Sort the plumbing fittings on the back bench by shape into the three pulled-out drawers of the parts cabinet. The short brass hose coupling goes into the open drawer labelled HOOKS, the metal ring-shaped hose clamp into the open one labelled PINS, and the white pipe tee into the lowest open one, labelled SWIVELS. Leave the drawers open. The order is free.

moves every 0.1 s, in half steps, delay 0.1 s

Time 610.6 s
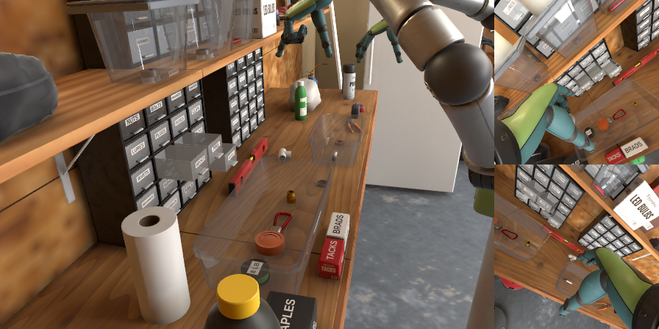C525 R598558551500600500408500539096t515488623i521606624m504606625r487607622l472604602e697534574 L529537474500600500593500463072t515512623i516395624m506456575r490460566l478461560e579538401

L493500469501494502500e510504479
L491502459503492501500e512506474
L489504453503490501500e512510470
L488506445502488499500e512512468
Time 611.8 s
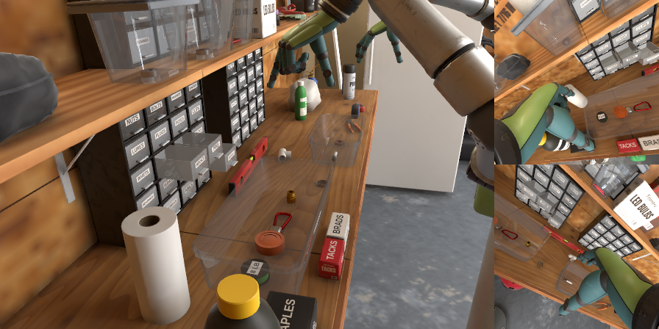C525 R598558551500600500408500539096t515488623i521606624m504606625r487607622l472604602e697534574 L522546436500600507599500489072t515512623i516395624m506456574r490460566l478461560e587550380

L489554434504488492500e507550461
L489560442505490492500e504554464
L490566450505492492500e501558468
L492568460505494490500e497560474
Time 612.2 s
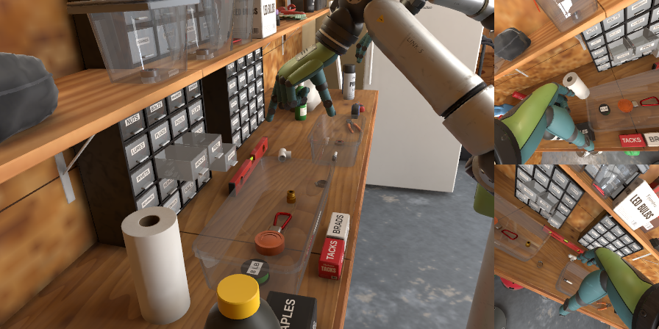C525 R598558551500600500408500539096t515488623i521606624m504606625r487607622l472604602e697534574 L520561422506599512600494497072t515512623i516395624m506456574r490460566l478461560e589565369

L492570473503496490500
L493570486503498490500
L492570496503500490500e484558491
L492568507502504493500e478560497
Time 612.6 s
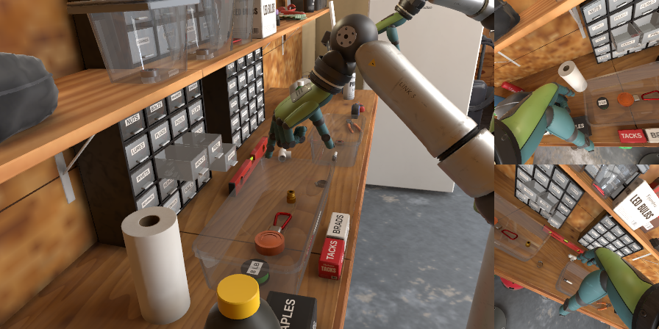C525 R598558551500600500408500539096t515488623i521606624m504606625r487607622l472604602e697534574 L518574418512598515599488499072t515512623i516395624m506456574r490460566l478461560e587575366

L494562519500506494500e475556503
L496556531499508496500e471550508
L497550539499510496500e469546514
L497542544497512497500e466540519
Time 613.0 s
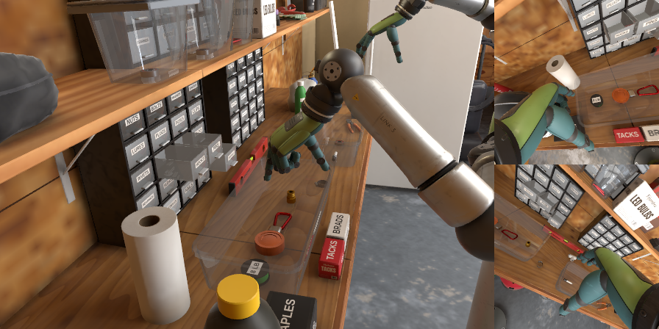C525 R598558551500600500408500539096t515488623i521606624m504606625r487607622l472604602e697534574 L517588423517597515599484494072t515512623i516395624m506456574r490460566l478461560e582587366

L499534549496514499500e466532523
L501526555494514502500e465526526
L501520555493514505500e465520528
L504514556493514505500e466514529
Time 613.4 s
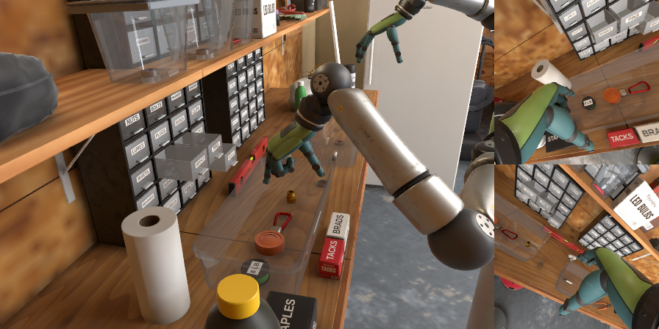C525 R598558551500600500408500539096t515488623i521606624m504606625r487607622l472604602e697534574 L517594434518598510597484484072t515512623i516395624m506456574r490460566l478461560e575595371

L505506556492514507500e468506529
L507502553491514510500e472500529
L510498550491514510500
L510494545491512510500
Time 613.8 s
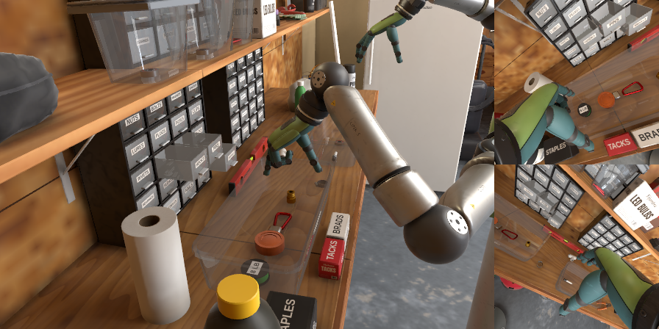C525 R598558551500600500408500539096t515488623i521606624m504606625r487607622l472604602e697534574 L518596447511599500596489474072t515512623i516395624m506456574r490460566l478461560e566596379

L509490541491510510500
L509490537493510509500e482486521
L510488533493508509500e489482517
L510484528491508512500e489480517
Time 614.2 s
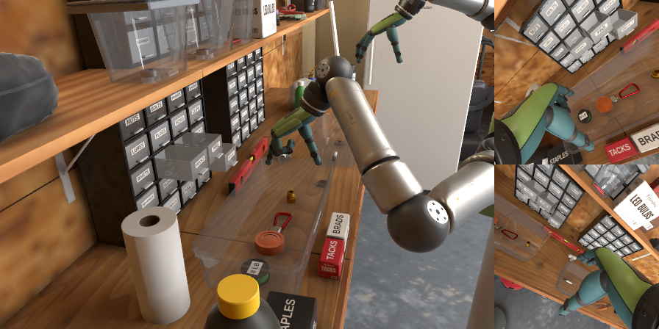C525 R598558551500600500408500539096t515488623i521606624m504606625r487607622l472604602e697534574 L520594454505600494595493468072t515512623i516395624m506456574r490460566l478461560e563595383

L510488526491506512500e490484514
L508490521495504508500
L506490515496504506500
L505492513496504506500
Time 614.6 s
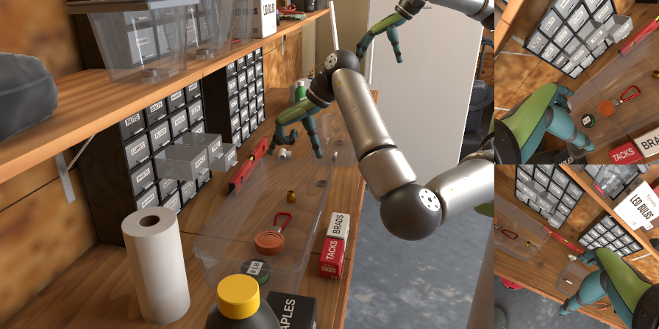C525 R598558551500600500408500539096t515488623i521606624m504606625r487607622l472604602e697534574 L521591459497599488593499464072t515512623i516395624m506456574r490460566l478461560e560590387

L506492511496504506500
L505494507
L501496502499500503500
Le503494497
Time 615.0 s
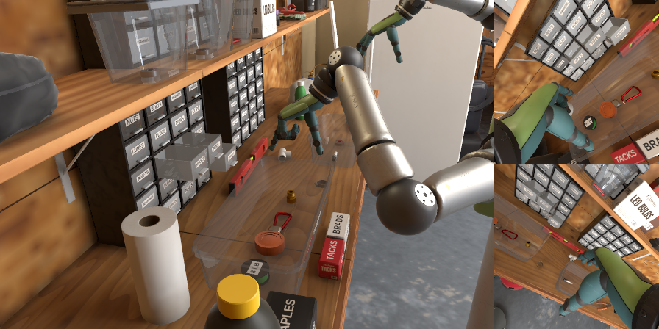C525 R598558551500600500408500539096t515488623i521606624m504606625r487607622l472604602e697534574 L522590461494599486593501463072t515512623i516395624m506456574r490460566l478461560e559590388

L500500500
hold
hold
L502516518502504499500t500498500i500501500
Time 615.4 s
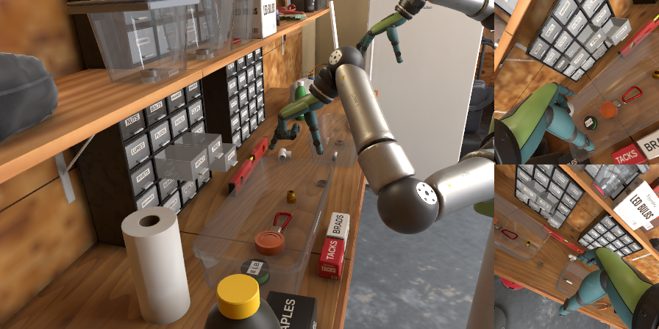C525 R598558551500600500408500539096t515488623i521606624m504606625r487607622l472604602e697534574 L522589461493599486593501463072t515512623i516395624m506456574r490460566l478461560e560589388

L506530538504508499500t500493502i499507502
L507546559506514500500t500488501i499511501
L508558574507518502500t500485501i500515501
L510562579509518501500i500512500
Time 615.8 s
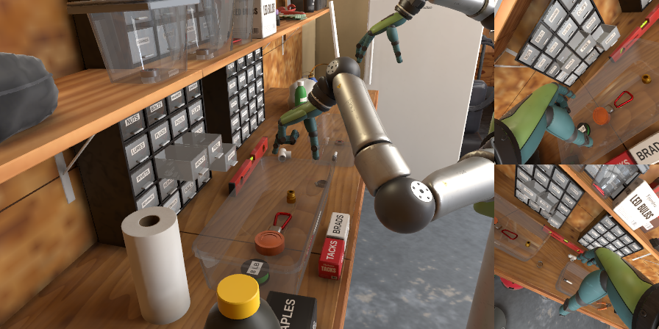C525 R598558551500600500408500539096t515488623i521606624m504606625r487607622l472604602e697534574 L523599473492599490589503454054t515501625i515406626m506456574r490460566l478461560e558589390

L511564581509518501500t500490500i500511500
L511564581509518501500t500489500i500512500
L511564581509520501500t500488500i500511500
L511564581508518499500m500500499r500500499l501500499
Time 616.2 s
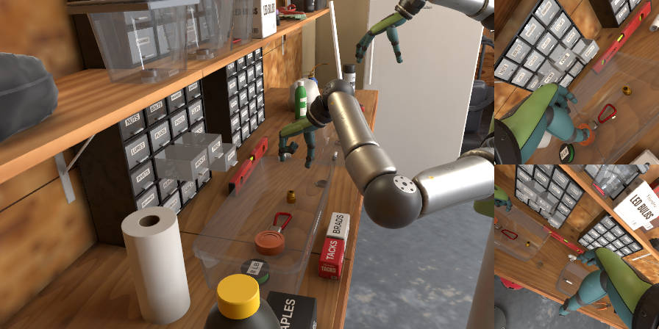C525 R598558551500600500408500539096t515488623i521606624m504606625r487607622l472604602e697534574 L525611489491600496583506444037t515489625i515419626m506456574r490460566l478461560e556590394

L509564582509518501500t500501500i500501500m500501500r500499500l501500500e483498534
L508566580511518500500t500499500i500501500m500501500
L509566576511518500500t500492499i501510499m500500499r500500499l500500499
L507570572509518501500t501480496i502521495m500500497r500500497l500500498
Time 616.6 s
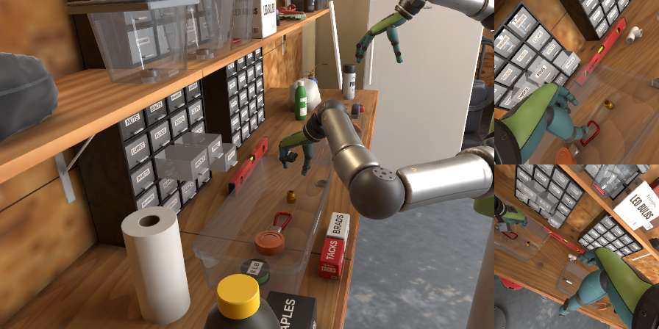C525 R598558551500600500408500539096t515488623i521606624m504606625r487607622l472604602e697534574 L527627509491599505573510432027t515483625i515425625m506457574r490460566l479461559e550591404

L506570568507518502500t500498500i500501500m500499500r500501500l500500501
L505558547506512500500t500506501i499491501r500500501l500500501
L503542525504506501500
L499524509503504501500m500500501
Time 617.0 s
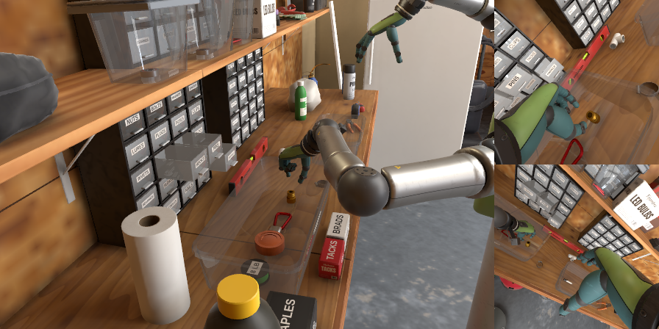C525 R598558551500600500408500539096t515488623i521606624m504606625r487607622l472604602e697534574 L528639519491599509566513426023t515480624i515427625m506456574r490460566l479461560e548594410

L499510504
hold
L500500500
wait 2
L497516503
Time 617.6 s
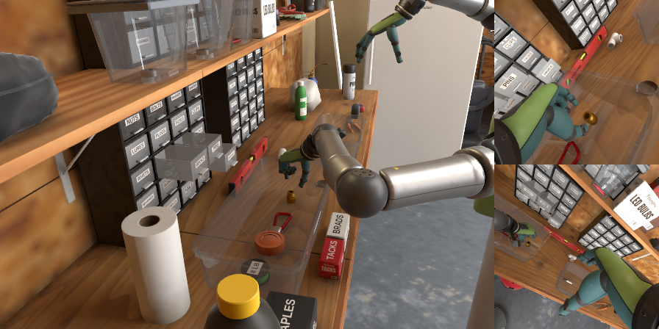C525 R598558551500600500408500539096t515488623i521606624m504606625r487607622l472604602e697534574 L528641520491599510565514425028t515483625i515424625m506456574r490460566l479461560e548595411

L493534505
L492546507e496508508
L492552507e497508510
L494540507
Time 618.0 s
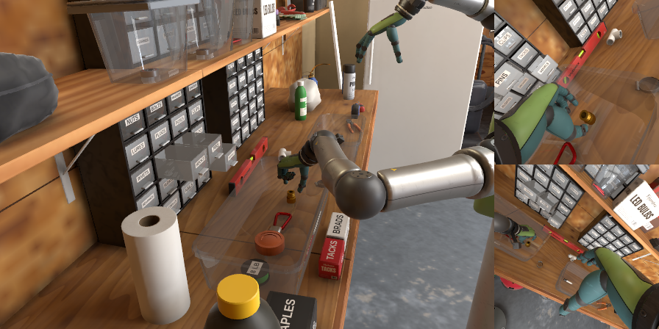C525 R598558551500600500408500539096t515488623i521606624m504606625r487607622l472604602e697534574 L527647521491599510565514425028t515483625i515424625m506456574r490460566l479461560e547596412

L497528503
L500516500
L500508500
hold
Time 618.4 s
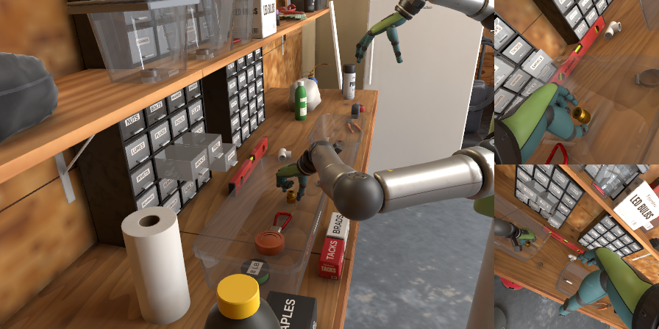C525 R598558551500600500408500539096t515488623i521606624m504606625r487607622l472604602e697534574 L526654522491599510565514425028t515483625i515424625m506456574r490460566l479461560e547598413

hold
hold
Lt500492500i500505500
Lt500486500i500511500
Lt500486500i500512500
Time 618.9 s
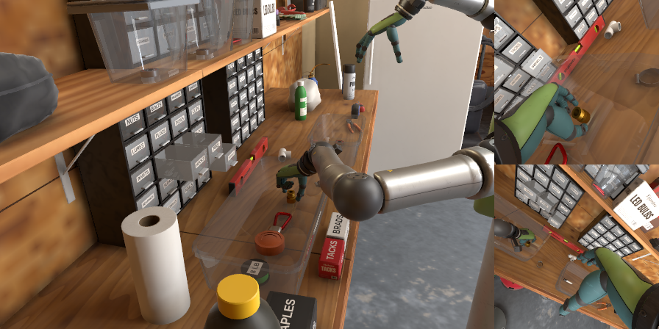C525 R598558551500600500408500539096t515488623i521606624m504606625r487607622l472604602e697534574 L526654522491599510565514425023t515480625i515426625m506456574r490460566l479461560e547598413

Lt500494499i500511500
Lt500499499i500502499
Lt500492498i501507498m500500499r500500499l500500499
Lt501484496i502512496m500500497r500500497l501500497
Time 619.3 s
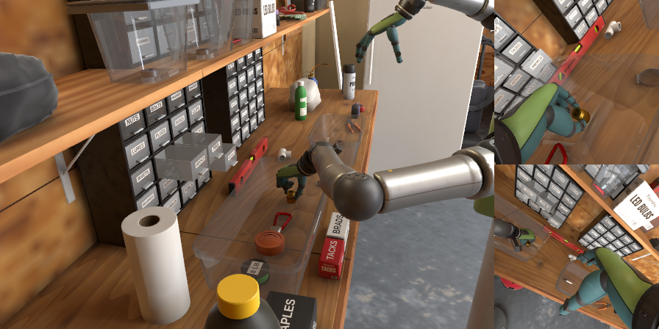C525 R598558551500600500408500539096t515488623i521606624m504606625r487607622l472604602e697534574 L526654522491599510565514425014t515474625i515433626m506456574r490460566l479461560e547598413

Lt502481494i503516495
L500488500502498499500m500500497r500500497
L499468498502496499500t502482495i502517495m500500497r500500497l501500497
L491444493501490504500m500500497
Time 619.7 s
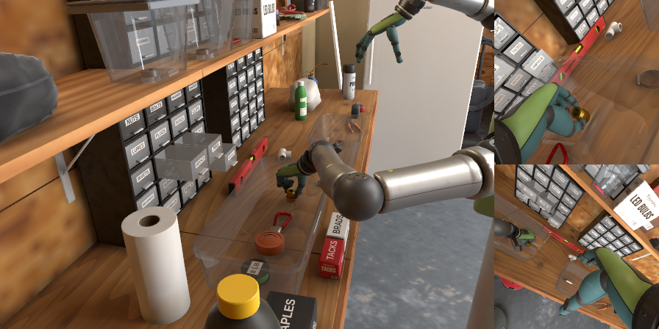C525 R598558551500600500408500539096t515488623i521606624m504606625r487607622l472604602e697534574 L526653522491599511566514426011t515471624i516433625m506456571r490460563l479461557e547598413

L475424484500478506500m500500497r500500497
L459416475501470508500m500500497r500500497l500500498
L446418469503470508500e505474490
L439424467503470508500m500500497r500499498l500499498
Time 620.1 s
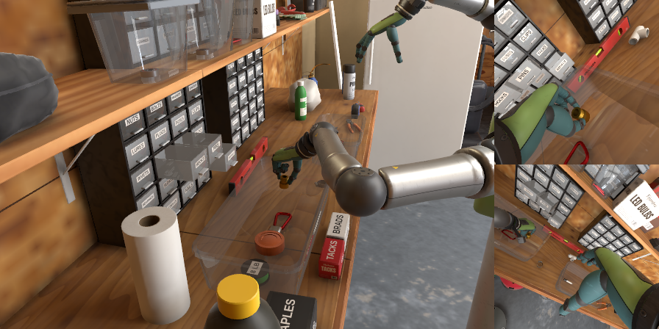C525 R598558551500600500408500539096t515488623i521606624m504606625r487607622l472604602e697534574 L517634517484598510578519441000t516460622i517445622m507456567r491460559l479461553e548593411

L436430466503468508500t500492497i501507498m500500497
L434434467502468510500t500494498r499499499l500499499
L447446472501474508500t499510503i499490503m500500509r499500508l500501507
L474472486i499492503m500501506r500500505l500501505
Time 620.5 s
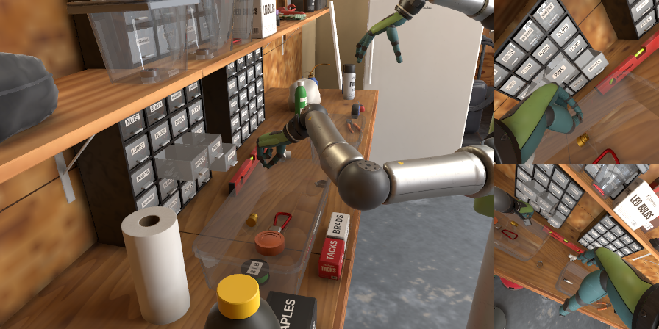C525 R598558551500600500408500539096t515488623i521606624m504606625r487607622l472604602e697534574 L504620509476597507588525460000t516458622i517446623m507456566r490460559l479460553e548590411

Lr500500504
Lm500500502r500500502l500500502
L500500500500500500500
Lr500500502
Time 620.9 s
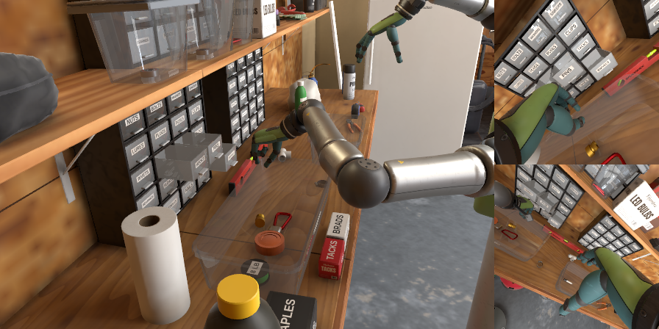C525 R598558551500600500408500539096t515488623i521606624m504606625r487607622l472604602e697534574 L503619509476597507589525461005t515467624i516438625m507457571r490460564l479461558e548590411

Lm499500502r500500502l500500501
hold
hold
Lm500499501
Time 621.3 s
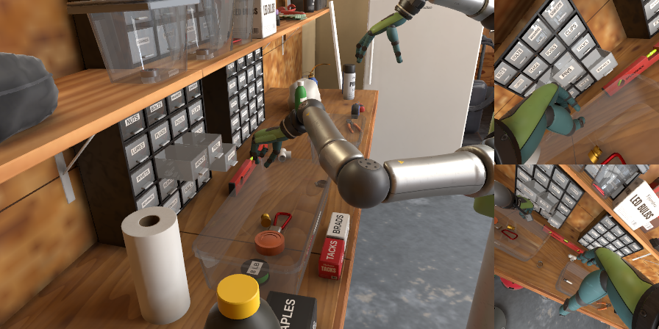C525 R598558551500600500408500539096t515488623i521606624m504606625r487607622l472604602e697534574 L503619509476597507589525461005t515468624i516438625m506457573r490460566l478461559e548590411

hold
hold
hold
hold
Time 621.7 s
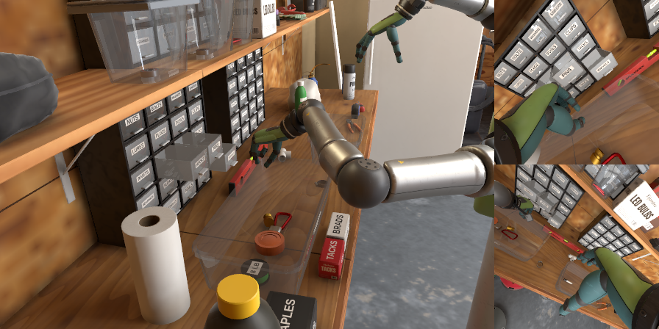C525 R598558551500600500408500539096t515488623i521606624m504606625r487607622l472604602e697534574 L503619509476597507589525461005t515468624i516438625m506456574r490460566l478461559e548590411

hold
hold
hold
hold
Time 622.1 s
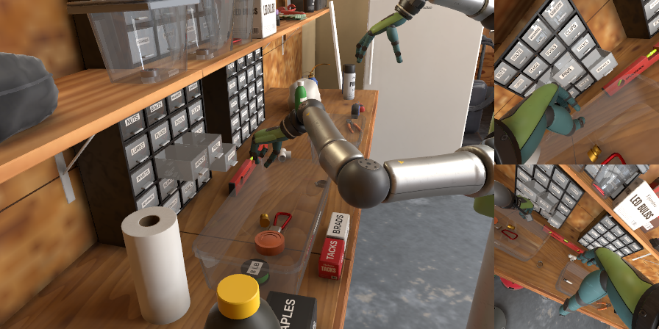C525 R598558551500600500408500539096t515488623i521606624m504606625r487607622l472604602e697534574 L503619509476597507589525461005t515468624i516438625m506456574r490460566l478461559e548590411

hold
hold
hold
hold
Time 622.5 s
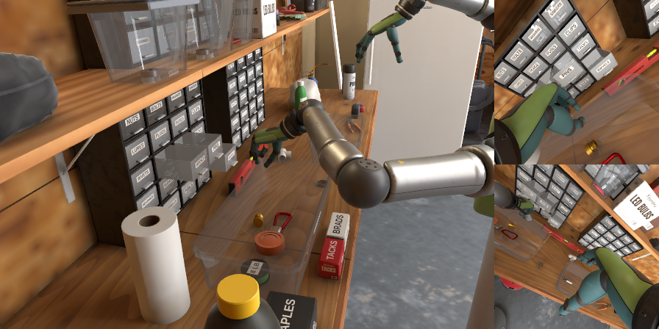C525 R598558551500600500408500539096t515488623i521606624m504606625r487607622l472604602e697534574 L503619509476597507589525461005t515468624i516438625m506456574r490460566l478461559e548590411

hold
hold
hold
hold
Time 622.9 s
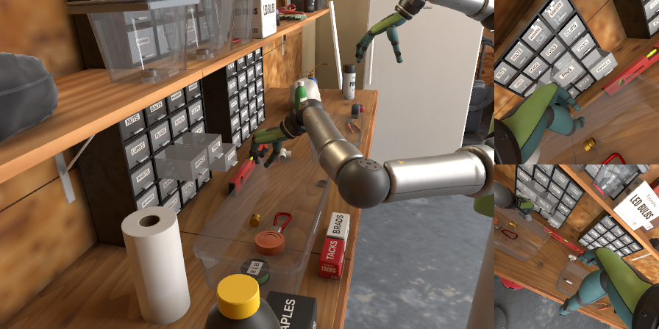C525 R598558551500600500408500539096t515488623i521606624m504606625r487607622l472604602e697534574 L503619509476597507589525461005t515468624i516438625m506456574r490460566l478461559e548590411

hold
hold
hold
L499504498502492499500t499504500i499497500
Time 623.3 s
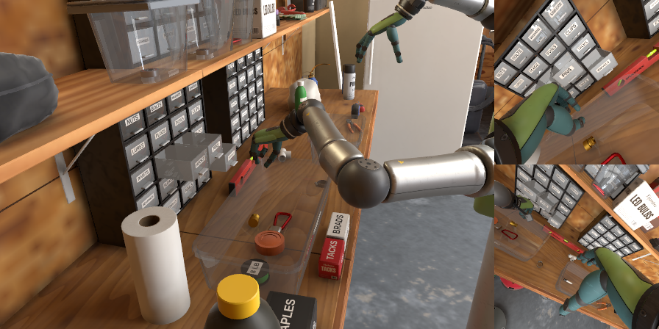C525 R598558551500600500408500539096t515488623i521606624m504606625r487607622l472604602e697534574 L503619509476597507589525461005t515468624i516438625m506456574r490460566l478461559e548590411

L500508494504484501500t500509500i499491500
L500510489507474502500t500514500i499486500
L500512487509468501500t500517500i500483500
L500516487509466501500i500488500
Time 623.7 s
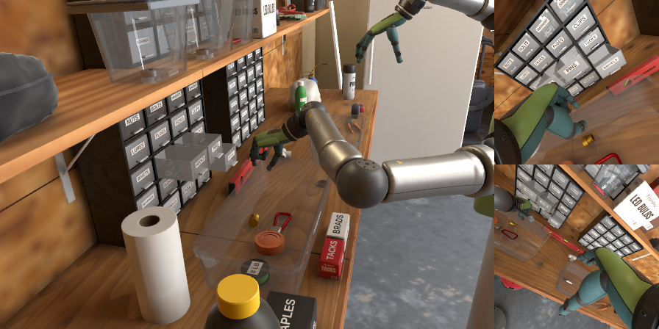C525 R598558551500600500408500539096t515488623i521606624m504606625r487607622l472604602e697534574 L503621507474596507594527479025t515481624i515425625m506456574r490460566l478461559e547590412

L500516487509464501500
L498514488509464501500
L498514488509466501500
L500516487509464501500e494498524
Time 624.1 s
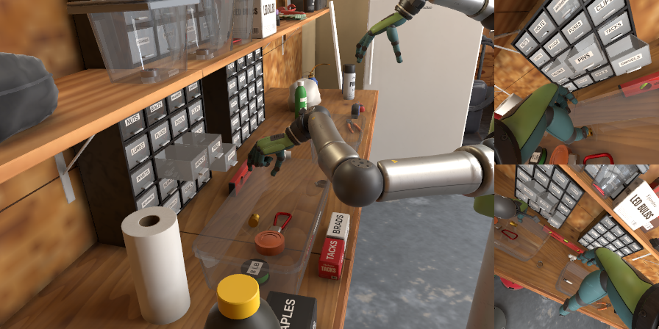C525 R598558551500600500408500539096t515488623i521606624m504606625r487607622l472604602e697534574 L503624504472596507596528503035t515488624i515419625m506456574r490460566l478461559e547591415

L500516487509464501500
L498514488508464499500
L498516488508466499500
L500516487507466502500
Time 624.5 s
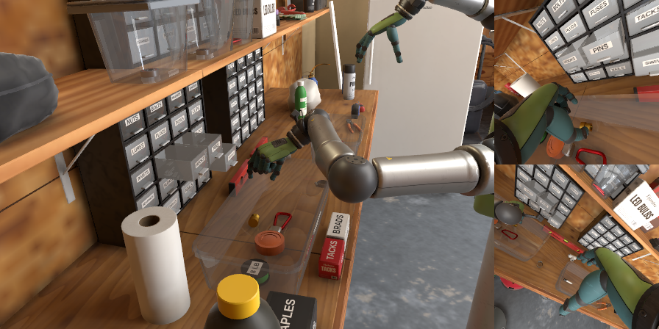C525 R598558551500600500408500539096t515488623i521606624m504606625r487607622l472604602e697534574 L502628501469595506590527533035t515488624i515419625m506456574r490460566l478461559e545592421

L500514487507464502500
L500514489509464501500
L498516490509466501500e496502523
L498516488509466501500
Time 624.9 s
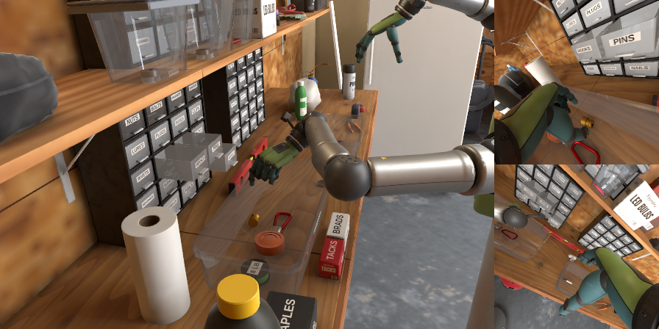C525 R598558551500600500408500539096t515488623i521606624m504606625r487607622l472604602e697534574 L502630499467594504580526555035t515488624i515419625m506456574r490460566l478461559e544594425

L500514487509464501500
L500514487508464499500e497502522
L498516488508466499500e499482522
L498516488509466501500e501470521
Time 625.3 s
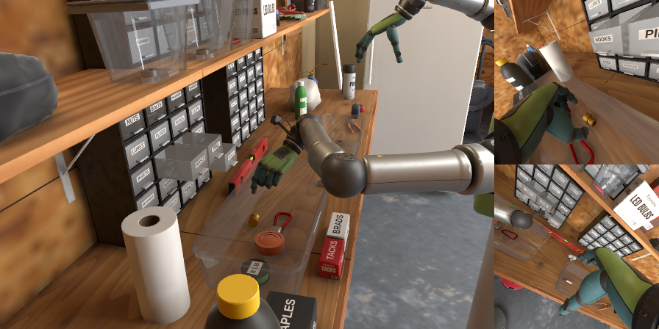C525 R598558551500600500408500539096t515488623i521606624m504606625r487607622l472604602e697534574 L502634496466594502562521576035t515488624i515419625m506456574r490460566l478461559e544594430

L498516488509464501500e501472521
L498518488509464501500e502478523
L497522491509464501500e502486523
L497526492509466501500e500496523
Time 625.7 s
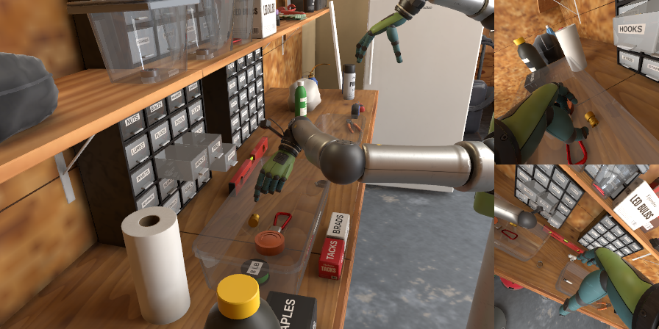C525 R598558551500600500408500539096t515488623i521606624m504606625r487607622l472604602e697534574 L501638493465593499539516591035t515488624i515419625m506456574r490460566l478461559e544589434

L495528493508468499500e499504522
L496524495506474500500e500506517
L497518499504482501500
L498510501
